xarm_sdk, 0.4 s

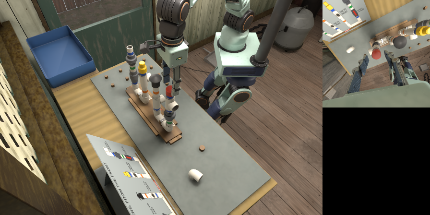R 351 444 342, 0 0 -100, 45 -89 0, 58. Base. Camera 362 1001 926, 3 -61 -79, -100 -3 -1
arm.set_servo_cartesian([351.5, 444.3, 342.0, 180.0, -0.2, 26.8])
arm.set_gripper_position(358)
base.move(0.0, 0.0, 0.0)

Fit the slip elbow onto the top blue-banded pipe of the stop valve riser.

arm.set_servo_cartesian([323.6, 500.8, 372.5, 180.1, -0.2, 12.1])
base.move(-0.1, 0.1, 0.0)
